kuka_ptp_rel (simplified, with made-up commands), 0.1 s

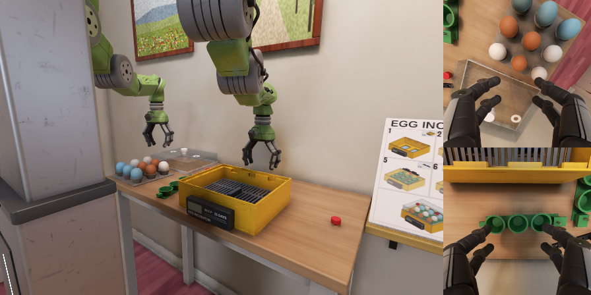R joints -17 8 39 41 146 107 71, 534 -58 79, -1 0 -100, -3 100 0, 86, tips 18 -51 146, 18 51 147, -18 51 146, -18 -51 146. L joints 30 -29 76 46 143 114 46, 404 386 125, 0 0 -100, -40 91 0, 56, tips 18 36 147, 18 -36 147, -18 -36 147, -18 36 147. Torso joints 847. Base. Camera -210 -439 320, 78 59 -21, 61 -79 0

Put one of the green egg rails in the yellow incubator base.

R: PTP_REL {A1 0.08, A2 1.58, A3 -2.15, A4 -1.06, A5 1.01, A6 -2.24, A7 0.92}
R: GRIP(86.1)
L: PTP_REL {A1 0.02, A2 -0.09, A3 0.05, A4 0.06, A5 0.01, A6 0.00, A7 -0.03}
L: GRIP(57.1)
